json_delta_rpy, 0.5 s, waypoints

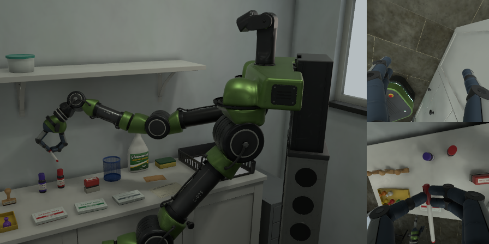R 872 -37 1006, 23 10 -97, -68 -70 -23, 3, tips 0 -10 129, 12 10 131, -12 10 130. L 676 440 664, 5 1 -100, 87 -50 4, 126, tips 0 75 145, 12 -74 147, -12 -74 147. Camera -26 1244 1549, 24 -93 -27, -97 -26 2

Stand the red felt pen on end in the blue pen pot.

{"right": {"position": {"x": -25.1, "y": -17.2, "z": -7.8}, "rotation": {"roll": -6.6, "pitch": -8.9, "yaw": 3.1}, "grip": 0.00, "thumb": {"thumb_x": 0.0, "thumb_y": 7.9, "thumb_z": -4.5}, "index": {"index_x": 0.0, "index_y": -8.0, "index_z": -4.9}, "middle": {"middle_x": 0.0, "middle_y": -4.1, "middle_z": -2.1}}, "left": {"position": {"x": -0.1, "y": 0.0, "z": 0.9}}}
